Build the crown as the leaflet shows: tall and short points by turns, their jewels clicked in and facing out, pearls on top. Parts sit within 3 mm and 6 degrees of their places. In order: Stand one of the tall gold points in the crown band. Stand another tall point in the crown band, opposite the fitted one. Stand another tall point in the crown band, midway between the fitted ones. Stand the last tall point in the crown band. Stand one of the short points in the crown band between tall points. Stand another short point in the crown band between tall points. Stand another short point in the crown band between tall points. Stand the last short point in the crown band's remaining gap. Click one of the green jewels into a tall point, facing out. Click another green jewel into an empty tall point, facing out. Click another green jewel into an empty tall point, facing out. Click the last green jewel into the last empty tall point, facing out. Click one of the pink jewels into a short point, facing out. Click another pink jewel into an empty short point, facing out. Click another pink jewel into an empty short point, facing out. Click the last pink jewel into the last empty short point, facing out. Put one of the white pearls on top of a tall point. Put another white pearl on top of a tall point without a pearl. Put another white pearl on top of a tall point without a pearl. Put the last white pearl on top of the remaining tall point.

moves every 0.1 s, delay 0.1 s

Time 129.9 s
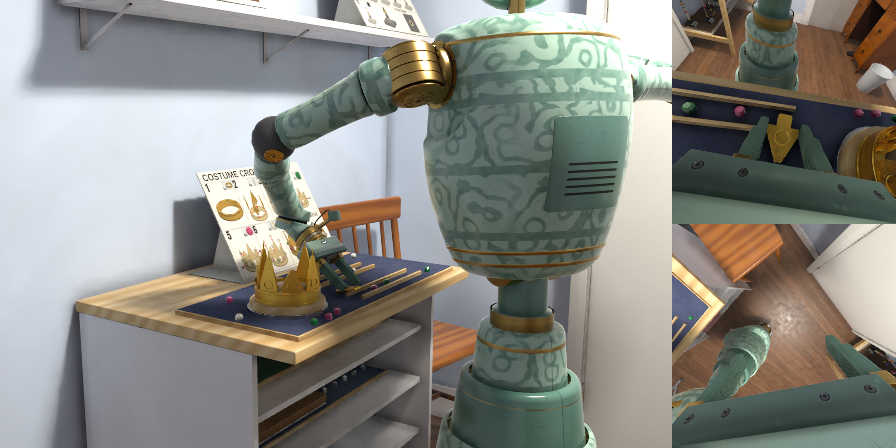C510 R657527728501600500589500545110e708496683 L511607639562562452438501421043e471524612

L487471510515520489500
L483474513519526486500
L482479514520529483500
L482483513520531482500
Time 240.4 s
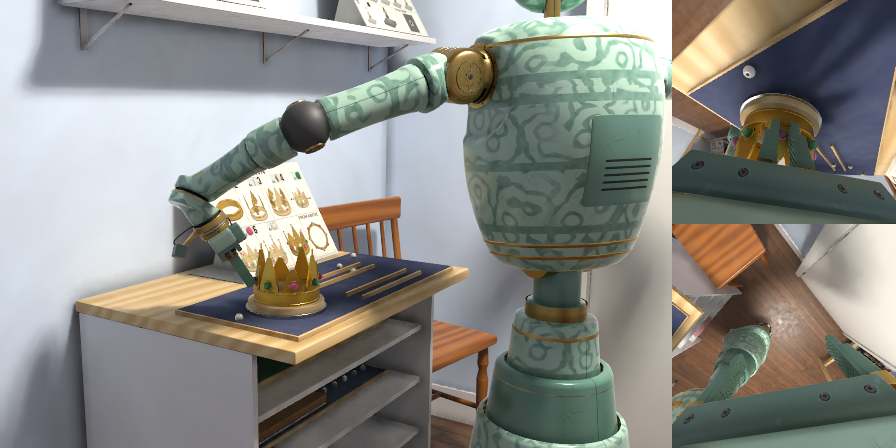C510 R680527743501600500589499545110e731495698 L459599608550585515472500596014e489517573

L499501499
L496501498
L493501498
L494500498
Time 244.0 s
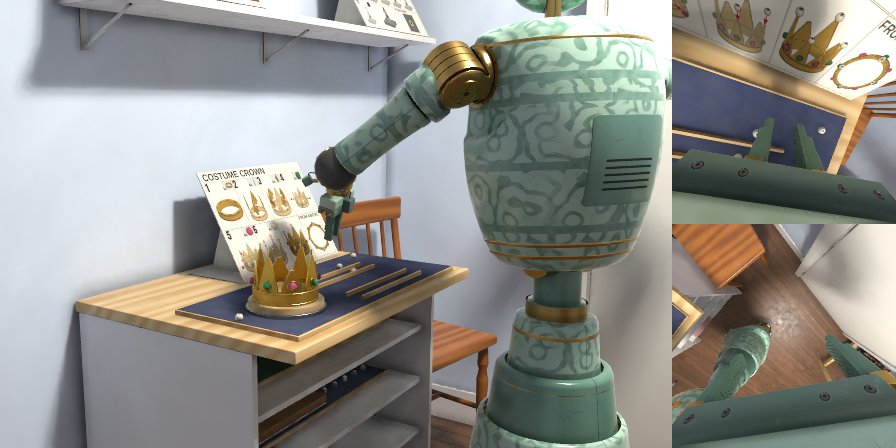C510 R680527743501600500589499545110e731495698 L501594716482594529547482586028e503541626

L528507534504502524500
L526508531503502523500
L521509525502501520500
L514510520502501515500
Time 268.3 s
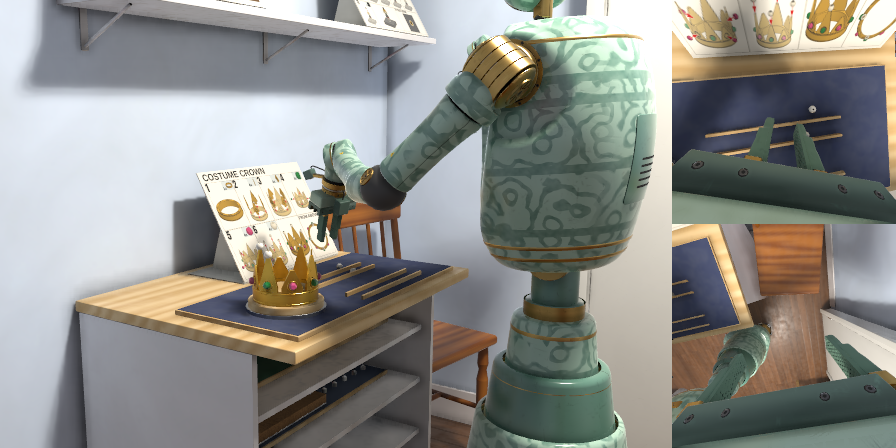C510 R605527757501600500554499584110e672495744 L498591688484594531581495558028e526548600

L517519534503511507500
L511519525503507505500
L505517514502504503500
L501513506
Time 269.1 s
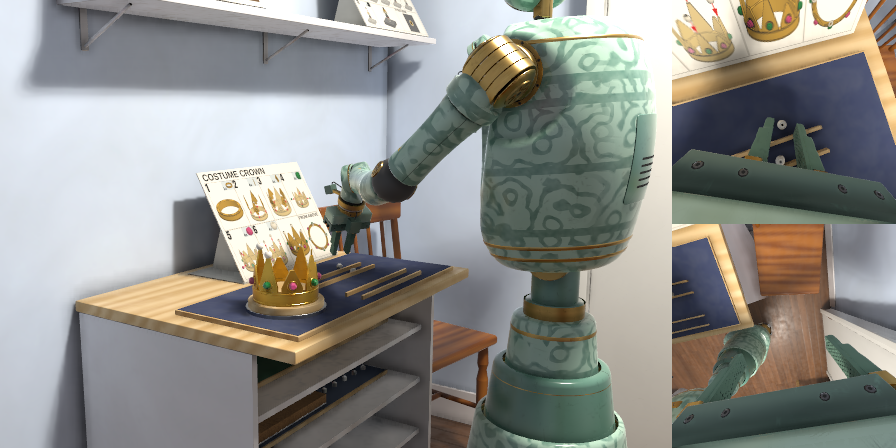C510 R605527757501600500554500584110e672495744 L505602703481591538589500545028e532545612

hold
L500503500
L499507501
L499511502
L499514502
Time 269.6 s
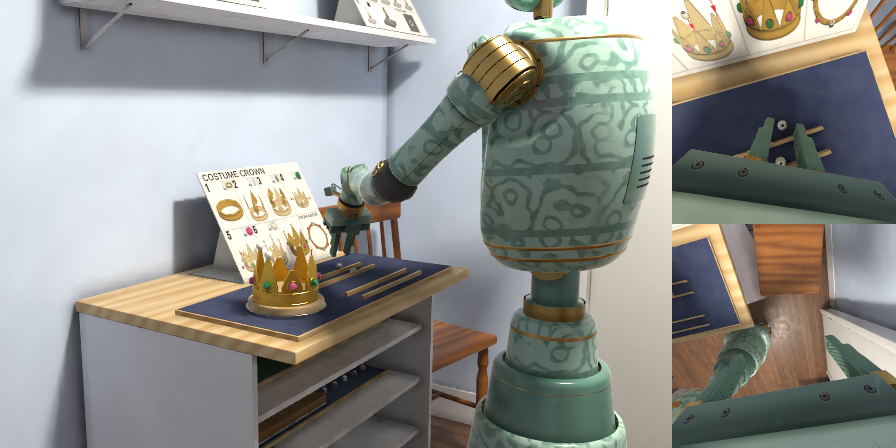C510 R605527757501600500554500584110e672495744 L504604703481591538589500545028e533545613

L499515502
L498513502
L499509502
L500505501
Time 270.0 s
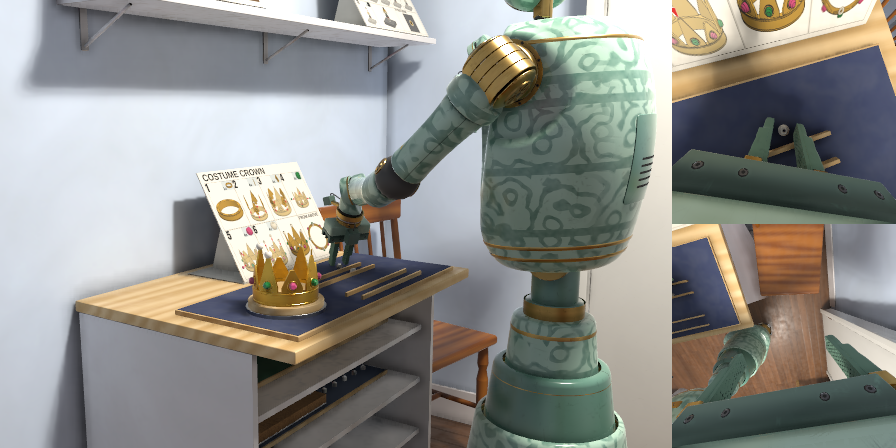C510 R605527757501600500554499584110e672495744 L504610704481591537589500545028e535544616

L500502500
hold
hold
L500500499501499500472
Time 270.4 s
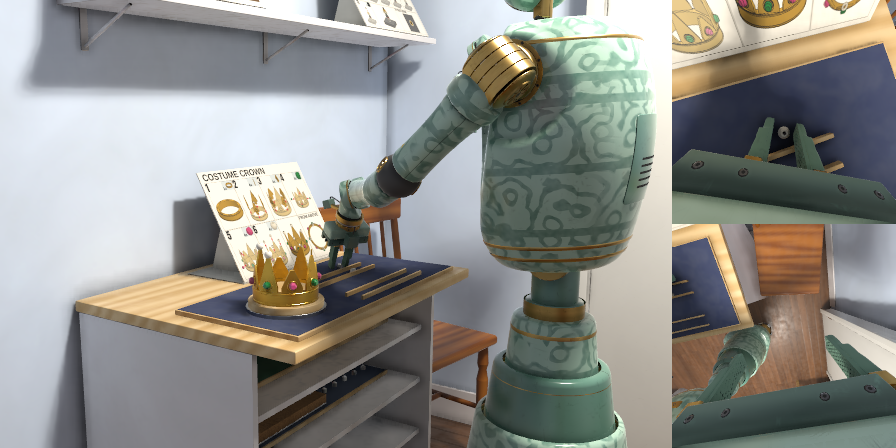C510 R605527757501600500554500584110e672495744 L504612704481591538589500545028e535544617

hold
L500500500500500500500
hold
hold
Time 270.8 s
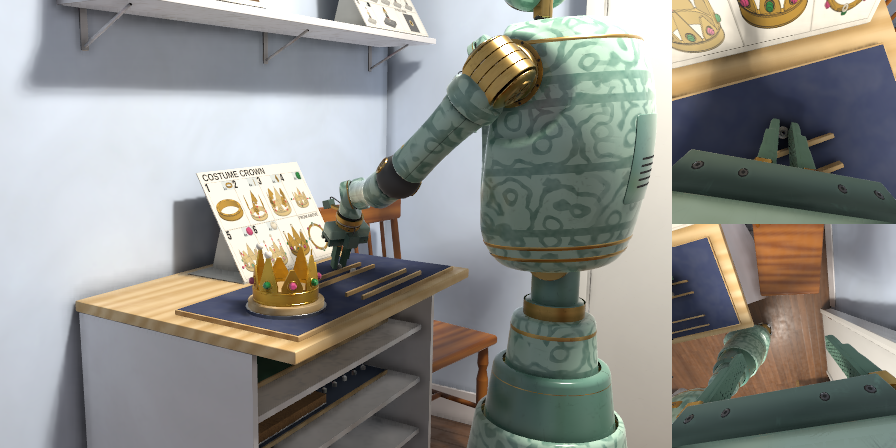C510 R605527757501600500554500584110e672495744 L504612704481590538589500546014e535544617

hold
L500492499
L500483497
L497475487500498500500
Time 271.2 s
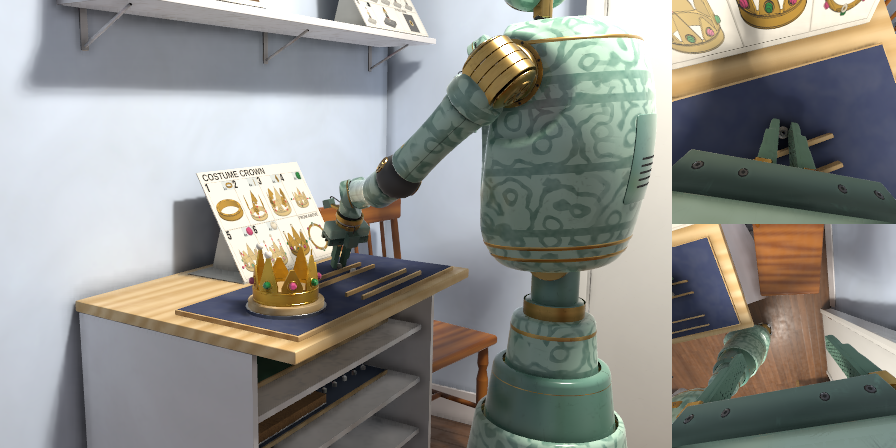C510 R605527757501600500554500584110e672495744 L504609704480590538589500546014e534545614

L493469476499496500500e490513472
L490468465499494499500
L488471456499492499500
L486474452499491499500
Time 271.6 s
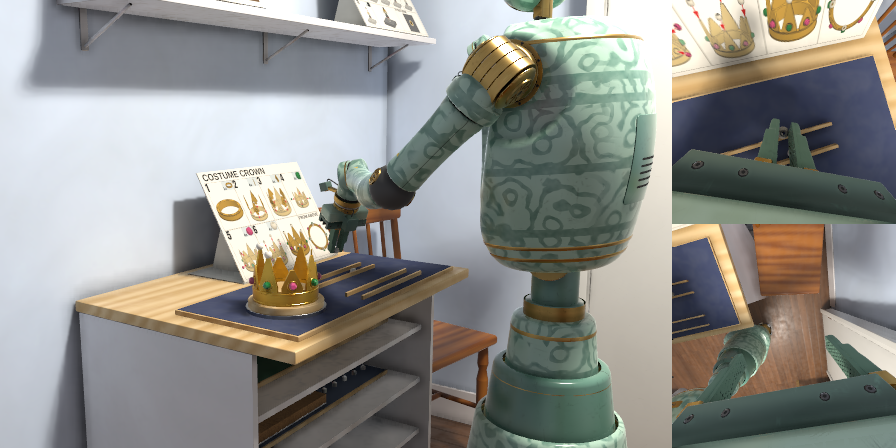C510 R605527757501600500554500584110e672495744 L501598695478590537586500551014e530549604

L486476451499490499500
L486477451498490500500
L486477451498489500500e495505467
L486478450499489499500e497504467
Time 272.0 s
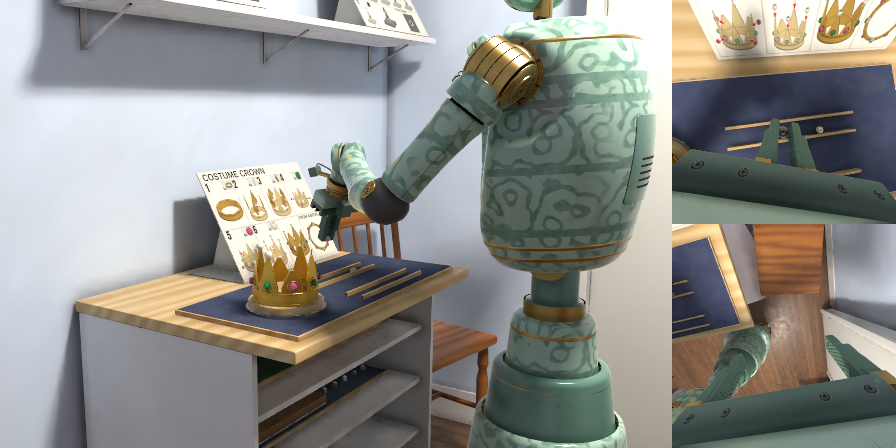C510 R605527757501600500554500584110e672495744 L495587673474591533578500562014e526553587

L485480449499489499500
L485481448499489500500
L485483449500490500500
L486485452500491500500e498495465
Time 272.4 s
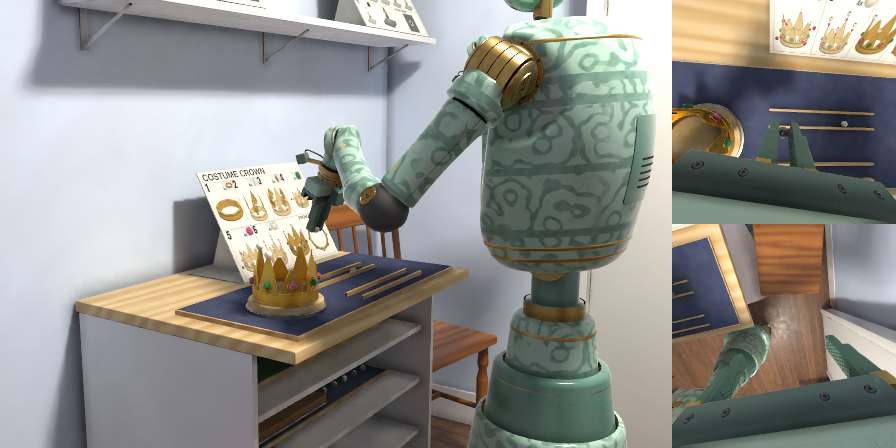C510 R605527757501600500554500584110e672495744 L488576648468591528565500576014e524553566

L488488457499492500500e500495469
L490492464499493500500e500494474
L492496472500494500500e501495478
L495502483
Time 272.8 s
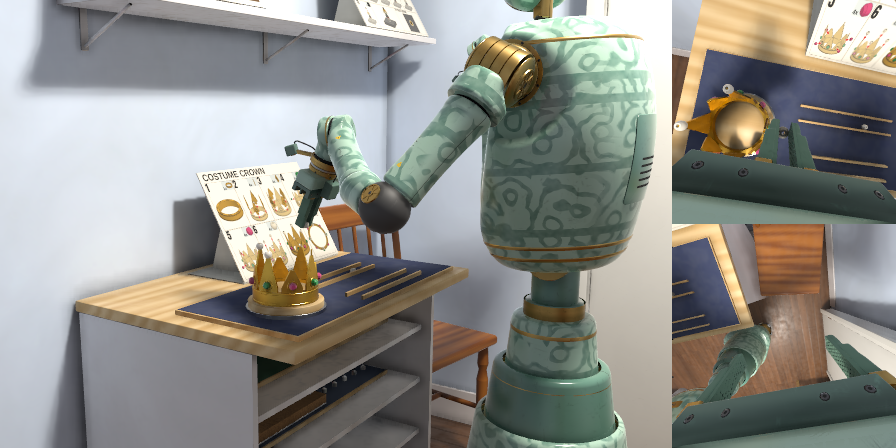C510 R605527757501600500554500584110e672495744 L484572633465591524557500582014e524551557

L498506492500499500500
L499506497
hold
hold
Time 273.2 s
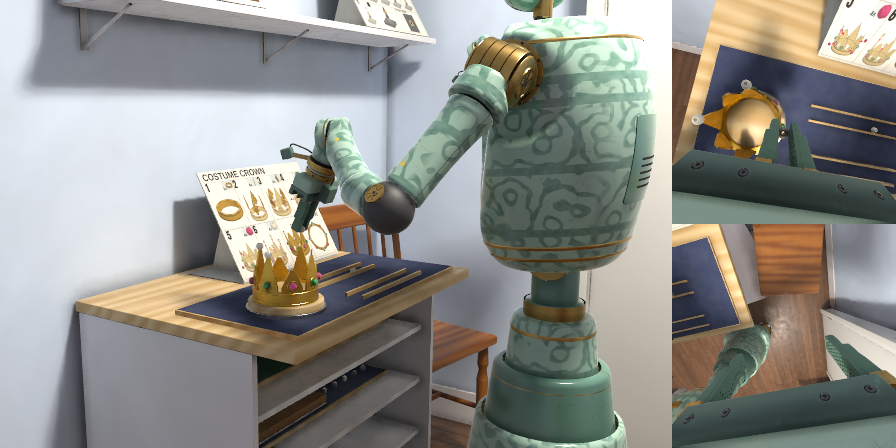C510 R605527757501600500554500584110e672495744 L482574628465591523555500584014e525551552

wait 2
L500503500
L500506500500499501500
L500508500
L500508499
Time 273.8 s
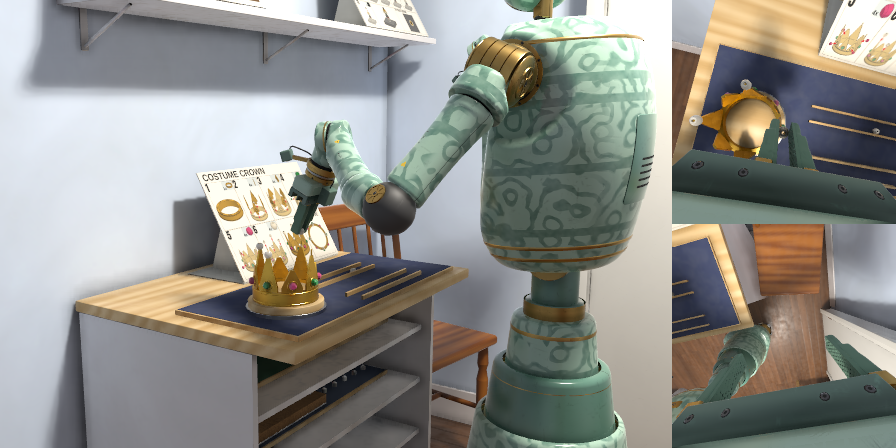C510 R605527757501600500554500584110e672495744 L482576628464590523554501584014e526552552

L500507499
L500506500
L500505500
L500504500
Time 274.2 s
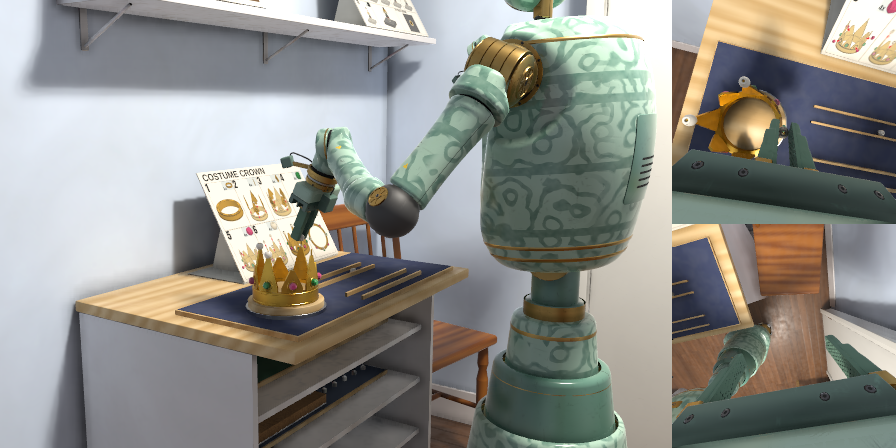C510 R605527757501600500554500584110e672495744 L482579628464590523554500584014e527552552

hold
L501501499
hold
hold
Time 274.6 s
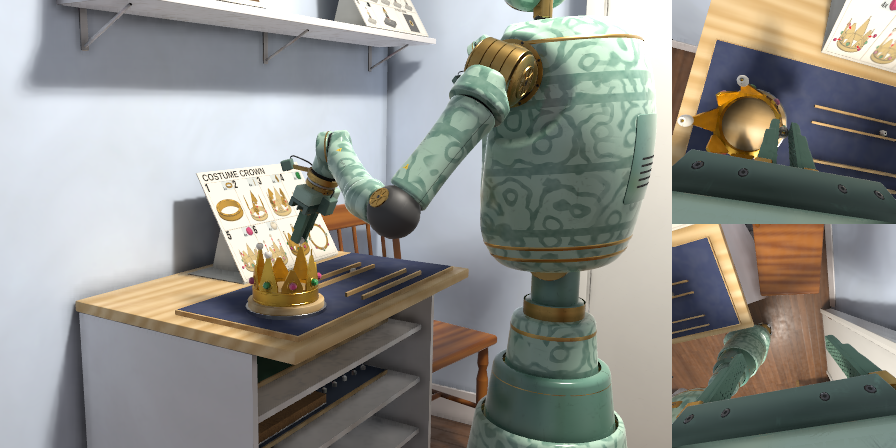C510 R605527757501600500554500584110e672495744 L482580628464590523554501584014e527553551

L500500500
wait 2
L500502500
L501504500
L501505500
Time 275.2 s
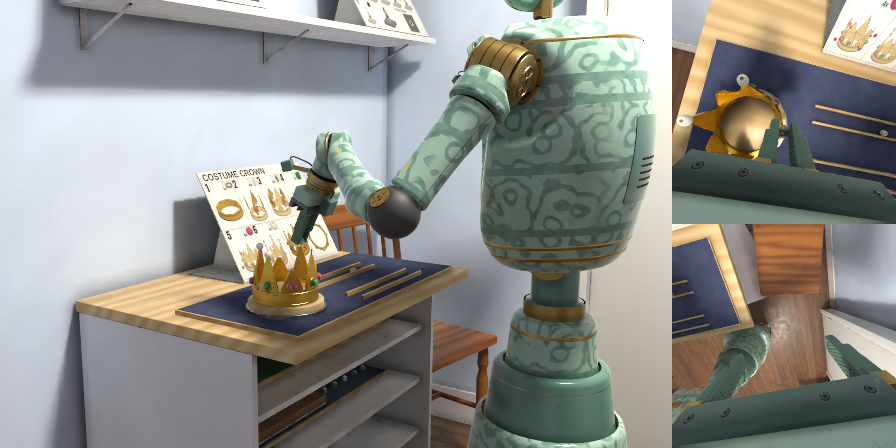C510 R605527757501600500554500584110e672495744 L482581628464590523554501584014e528553551

L500503500
L500501500
L500501500500500500511
hold
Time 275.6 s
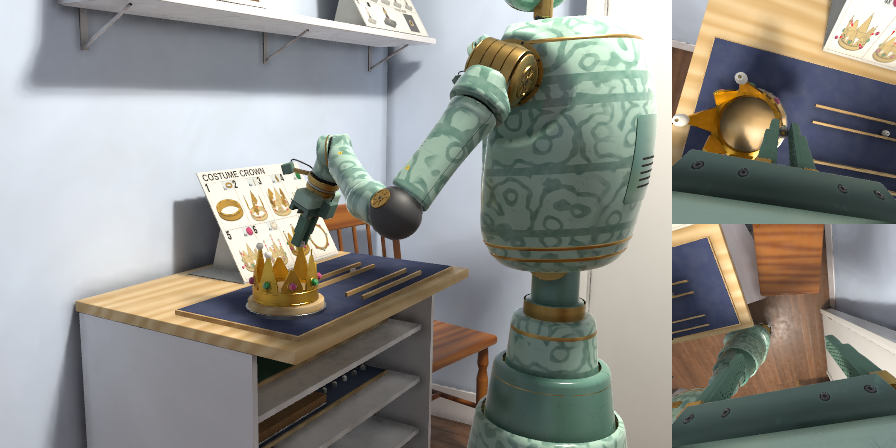C510 R605527757501600500554500584110e672495744 L482582628464590523554501584014e528553551

hold
L500500499
L500499499
L500492500
L502485503e497500506
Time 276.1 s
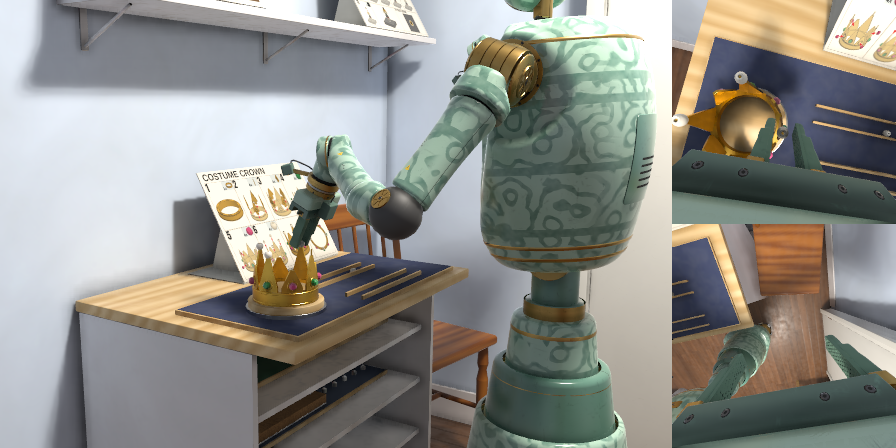C510 R605527757501600500554500584110e672495744 L482582628464590523554500584025e528553551

L509484515e497503518
L516487530500500500503e497505530
L521497541e500508539
L525507547e506510543
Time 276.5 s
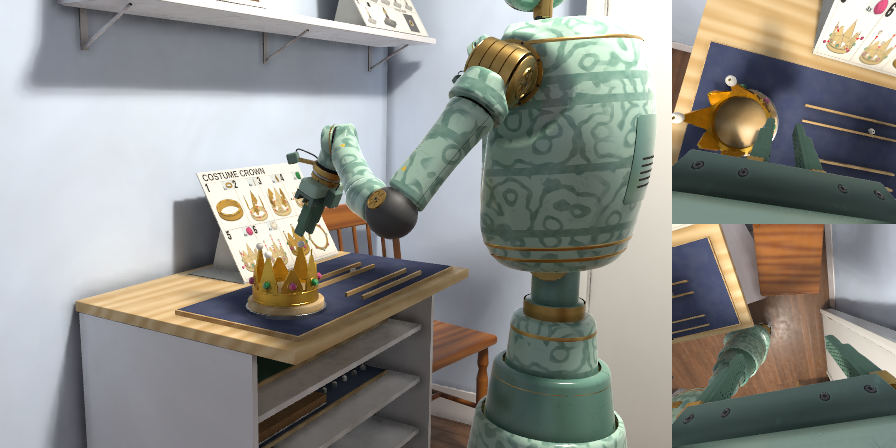C510 R605527757501600500554499584110e672495744 L486576635464590523554500584028e527554558

L526512549e509509543
L526515549e511507542
L526517548e512504540
L526518548501501499500e512501538
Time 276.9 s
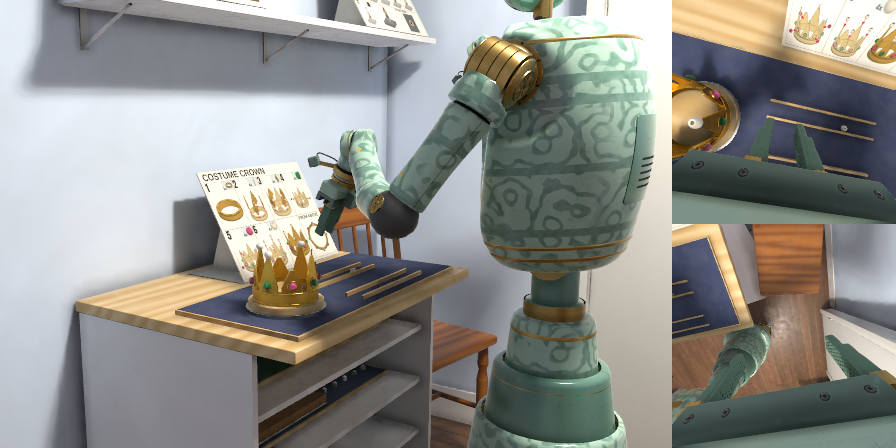C510 R605527757501600500554499584110e672495744 L496581656464590522554501584028e530558577

L525519547
L525521545
L523521542
L519520537
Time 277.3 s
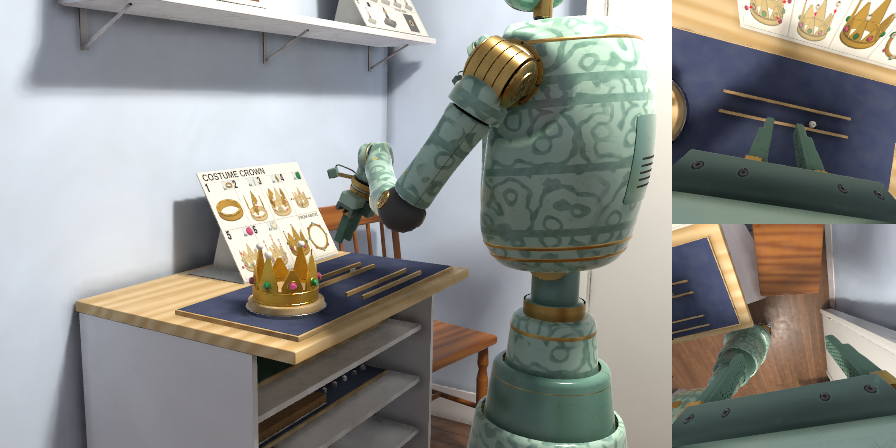C510 R605527757501600500554499584110e672495744 L508590677465591523554500584028e535557594

L513520528
L508520519
L503517510500500500500
L500512504
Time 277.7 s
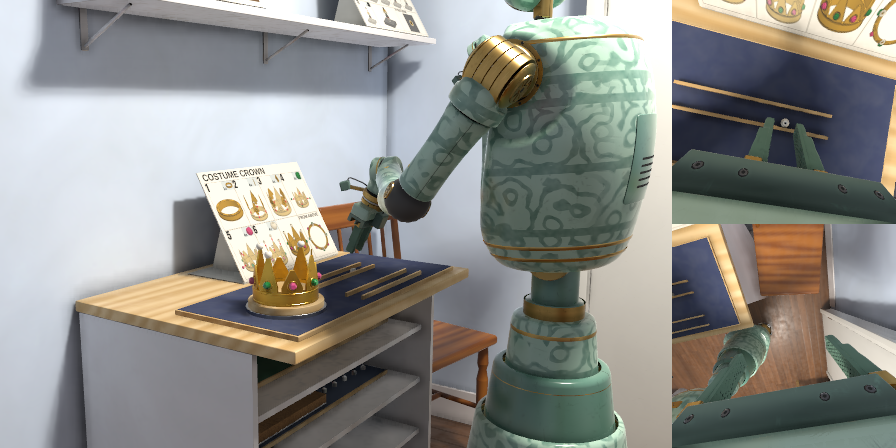C510 R605527757501600500554499584110e672495744 L514599690464591523554500584028e539554605

L499506500
hold
hold
hold
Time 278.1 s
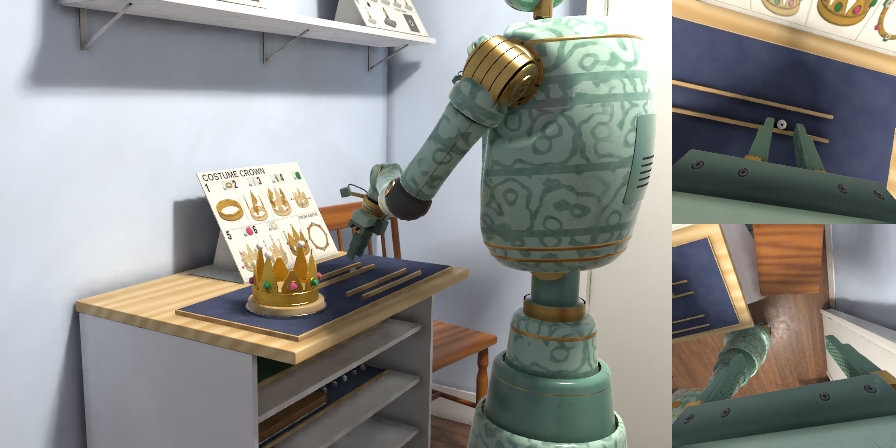C510 R605527757501600500554500584110e672495744 L514602691464591523554500584028e539554606

L499504500501500500500
L498508500
L497512500
L497514501
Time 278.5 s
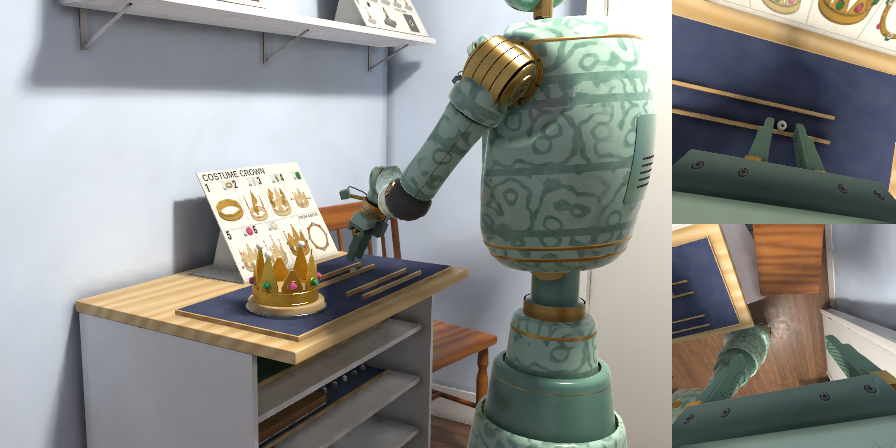C510 R605527757501600500554500584110e672495744 L513604691465591523554500584028e539554606

L497515501
L498513501501500500500
L499509501
L499506500
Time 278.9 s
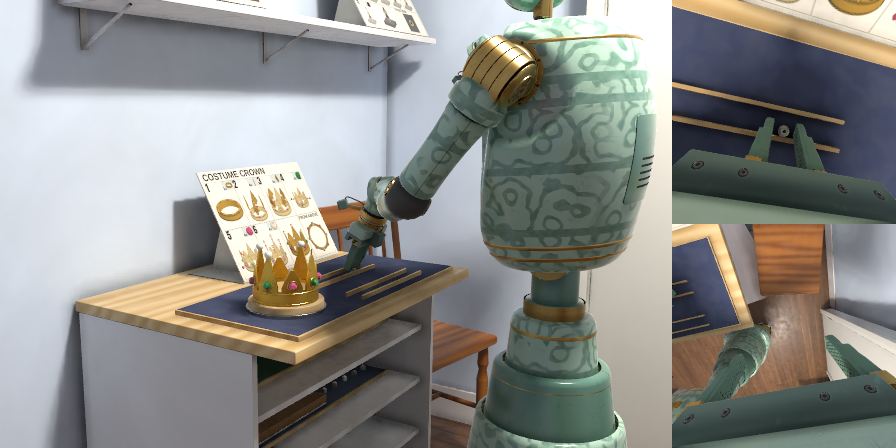C510 R605527757501600500554500584110e672495744 L512611692464590524554499584028e539553607

hold
hold
hold
L500500500500500500472
hold
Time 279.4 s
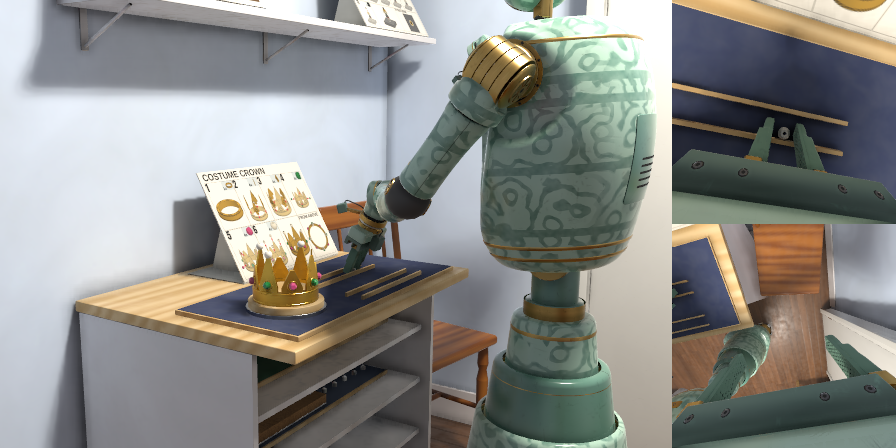C510 R605527757501600500554500584110e672495744 L512612692464590524555499584028e539553607

hold
hold
hold
hold
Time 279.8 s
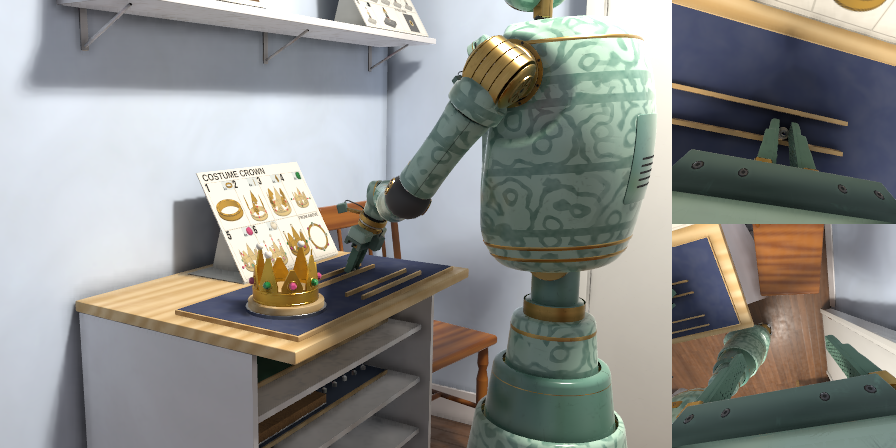C510 R605527757501600500554500584110e672495744 L512612692464590524555499584015e539553607

L500491499
L499481496500499500500
L496471484500495499500
L492466470499491498500
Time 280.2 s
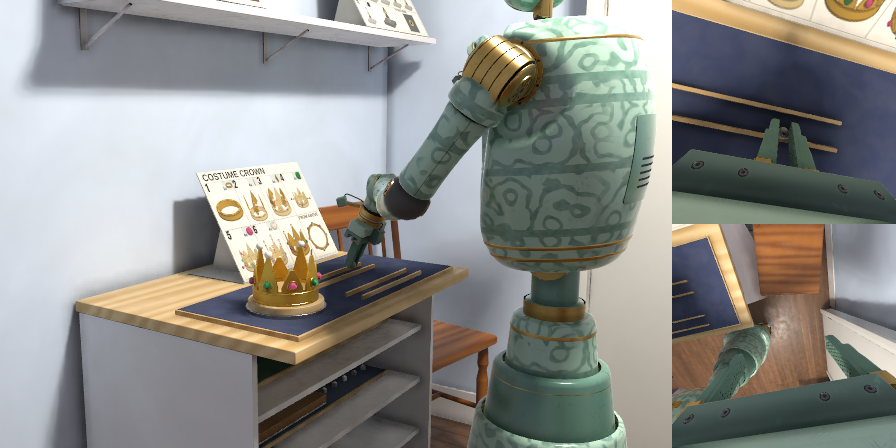C510 R605527757501600500554500584110e672495744 L511604689464590523552498586015e538554604

L489465458499487498500
L487468451498484497500
L486472448498482497500
L485475447497481498500e517514484
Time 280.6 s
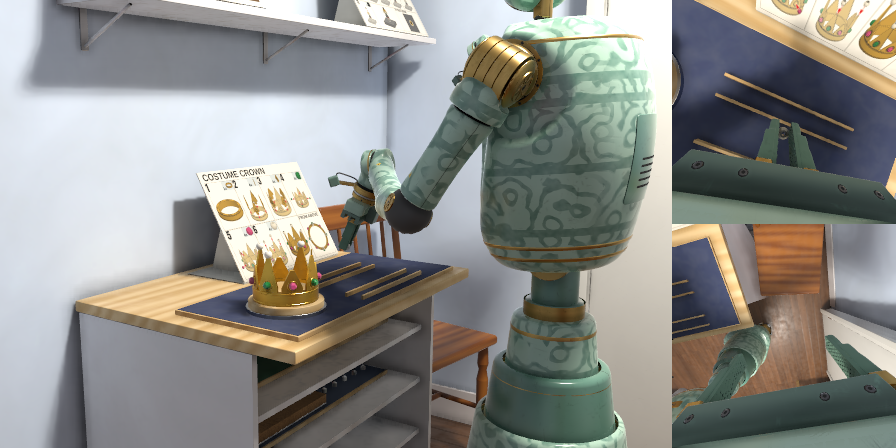C510 R605527757501600500554500584110e672495744 L506591672464592516535497594015e538559595

L485477446497480499500
L485479445497479499500
L484481444498478500500
L484483443498478501500
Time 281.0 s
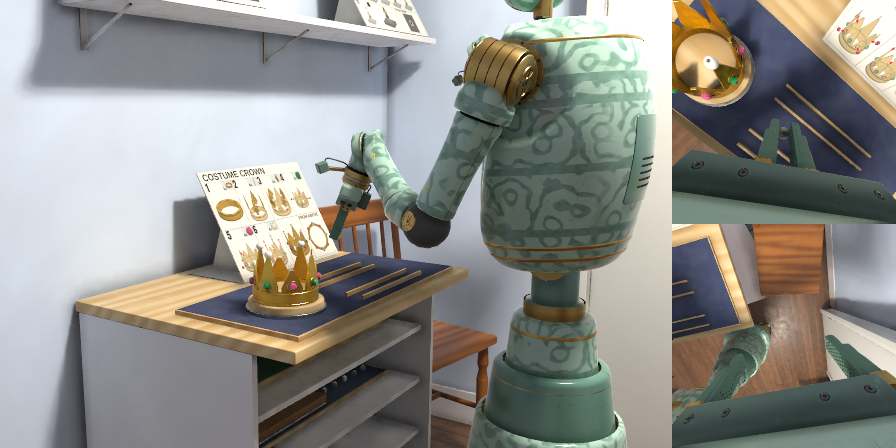C510 R605527757501600500554500584110e672495744 L499580645463593502502498600015e549565588

L485484443498478502500e530507509
L485485443498479502500e530504517
L486487445497481502500e522500517
L487489448497483502500e512499511
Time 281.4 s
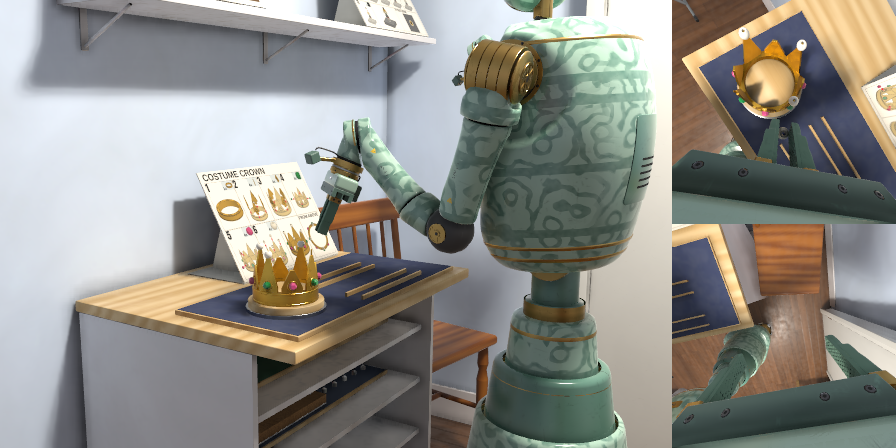C510 R605527757501600500554500584110e672495744 L493575623462592491475499597015e558567592

L489492456498485502500e504500503
L491496466499488502500e500501497
L495501479499493502500
L498506489499497501500
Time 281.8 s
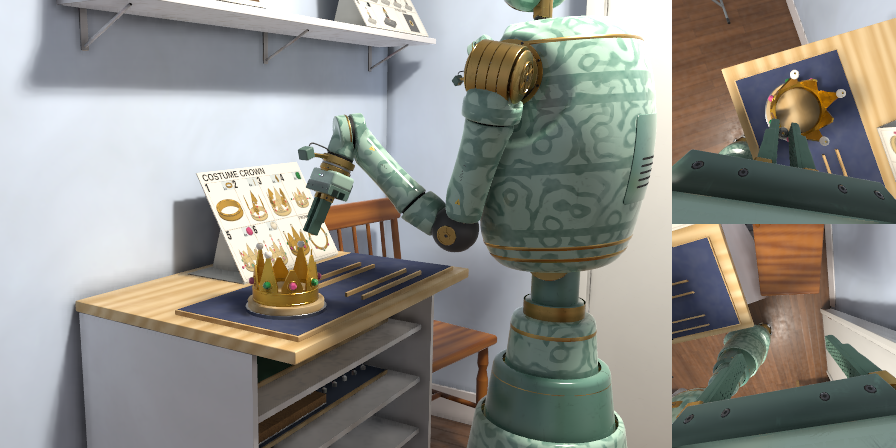C510 R605527757501600500554500584110e672495744 L489572606463591482456500590015e561567594

L499505496
L500502499
L500500500
hold
hold
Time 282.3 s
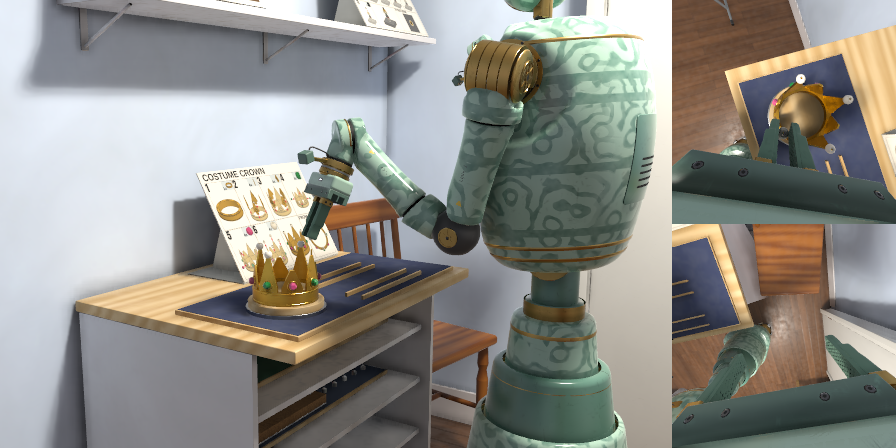C510 R605527757501600500554500584110e672495744 L489574605462591481455500589015e561568590

L499503499
L499507498500499501500
L500508498
L500508499
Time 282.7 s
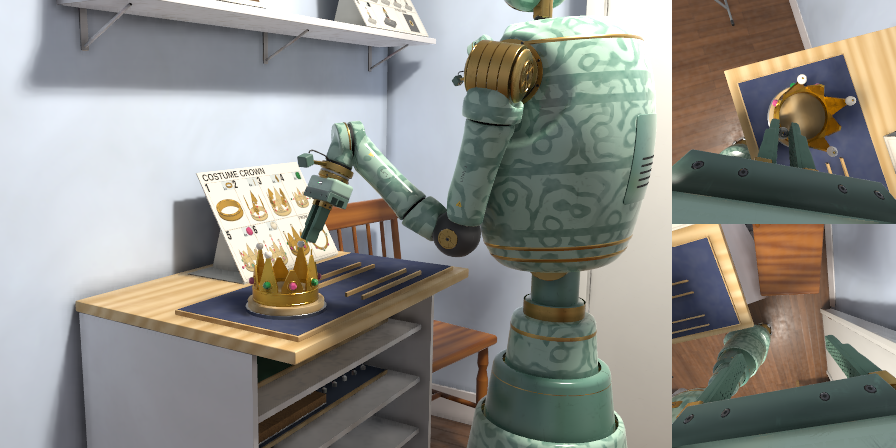C510 R605527757501600500554500584110e672495744 L488576604462590480454500589015e561569588

L500507500
L500506500
L500505499
L500504499
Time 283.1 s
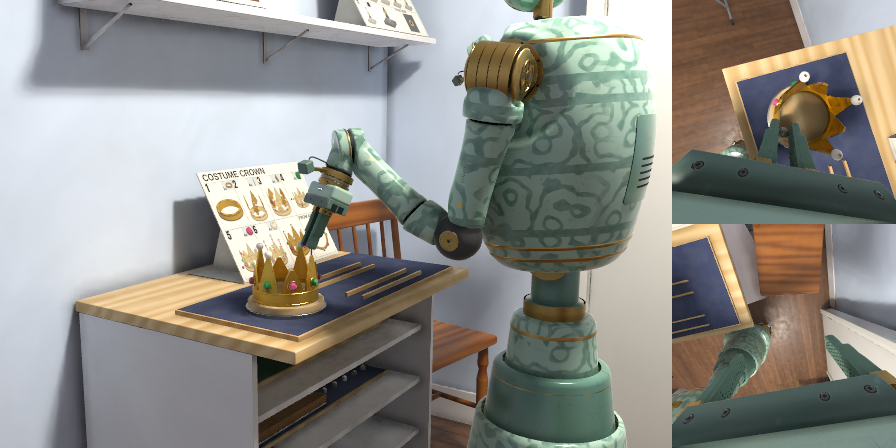C510 R605527757501600500554500584110e672495744 L488579604462590480454500589015e561569584

L501503500
hold
L500500500
hold
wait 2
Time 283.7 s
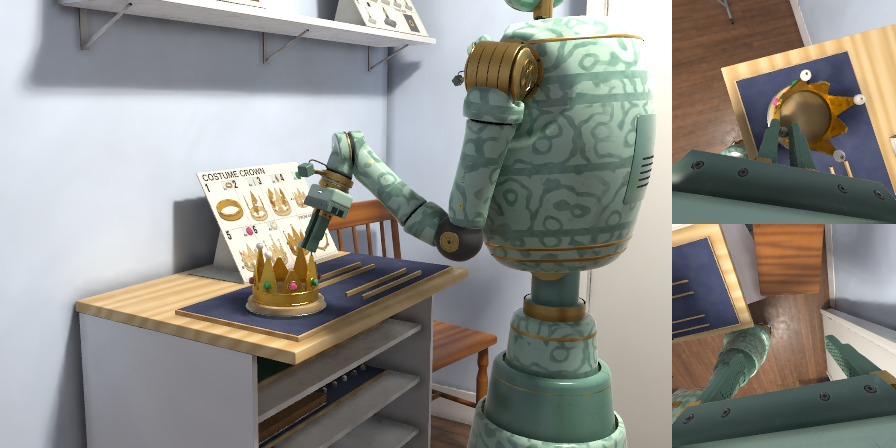C510 R605527757501600500554500584110e672495744 L488580604462590481454500589015e561570583

L500503500
L500505500
L500504500
L500503499
hold
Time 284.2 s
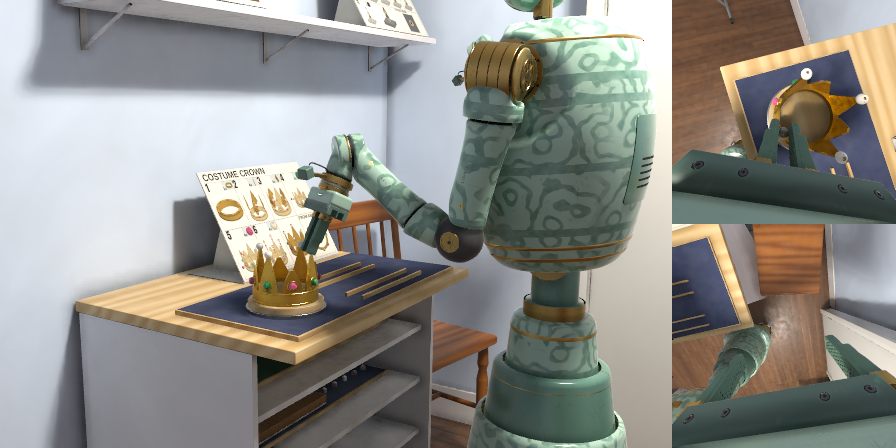C510 R605527757501600500554500584110e672495744 L488582604462590481454500589015e561570582

L500500500500500500510
hold
hold
hold
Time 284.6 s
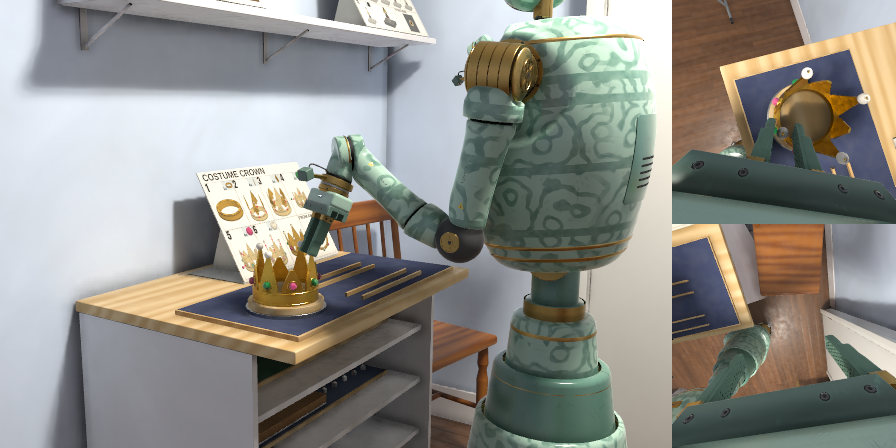C510 R605527757501600500554500584110e672495744 L488582604462590480454500589025e561570581

hold
L500494500
L500486500
L499476501
L495467503e495490540
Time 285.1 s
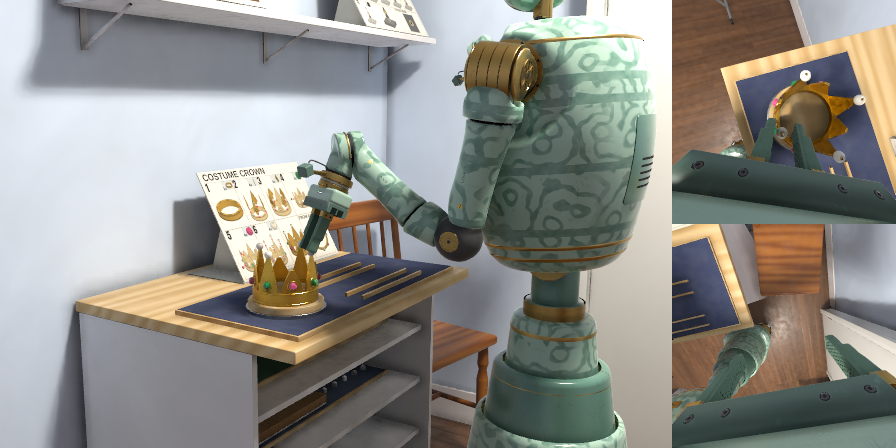C510 R605527757501600500554499584110e672495744 L488578604462590481454500589025e561569587

L486462509
L479461514499500500540
L477464515499500500540e475475539
L480469512500500500528e480476532
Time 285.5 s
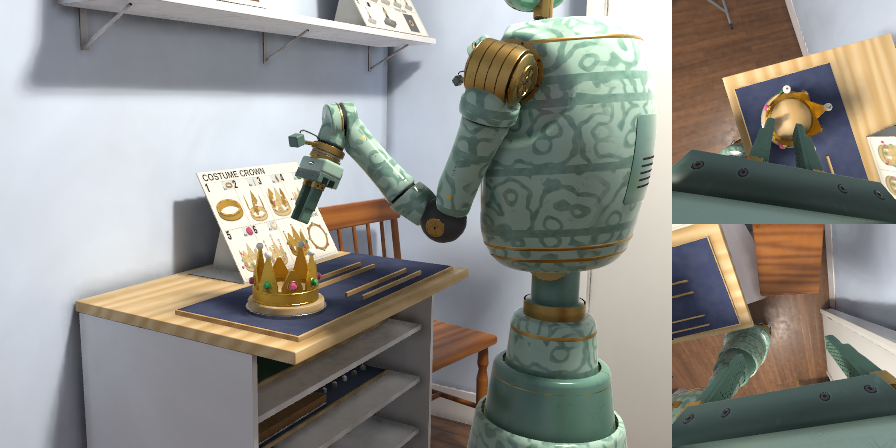C510 R605527757501600500554499584110e672495744 L482564608462590481454500589042e555563602

L486478509e486483520
L492486506500500501500e491490510
L496493502e496496504
hold
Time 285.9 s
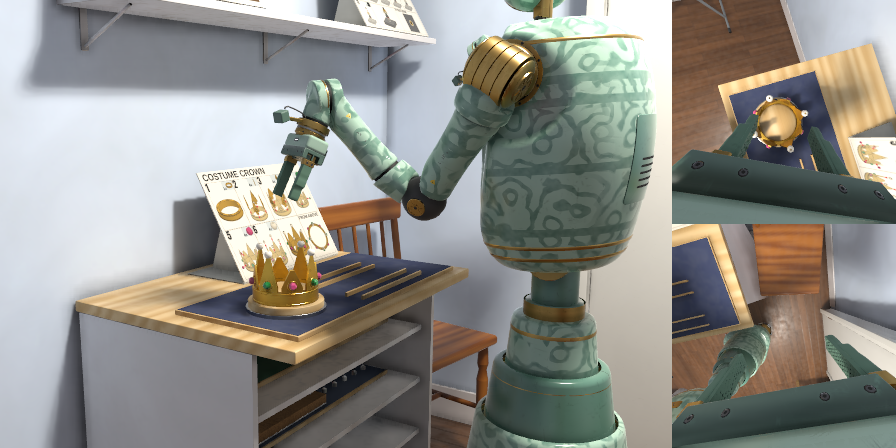C510 R605527757501600500554499584110e672495744 L476553612462590481454500589070e547554613

hold
hold
hold
hold
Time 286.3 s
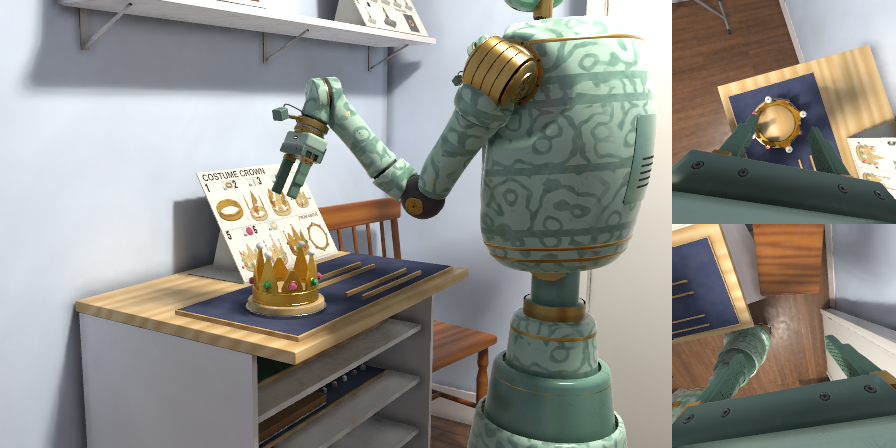C510 R605527757501600500554500584110e672495744 L475553612462590481454500589070e547554613

hold
hold
hold
hold
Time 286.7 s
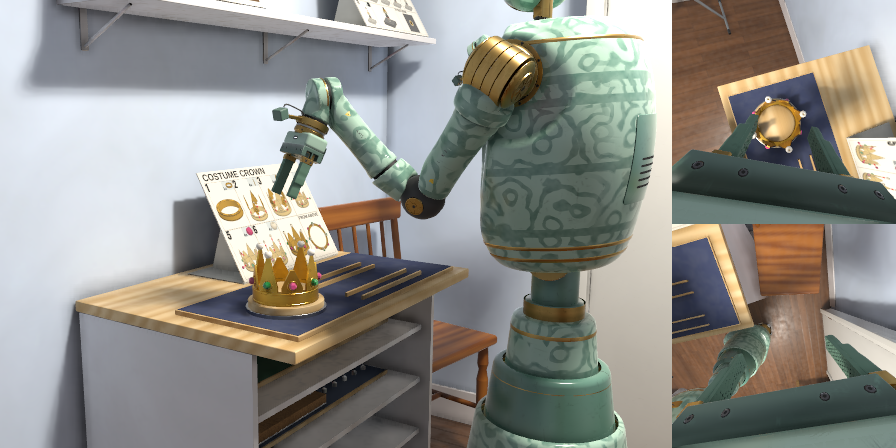C510 R605527757501600500554500584110e672495744 L475553612462590481454500589070e547554613

done
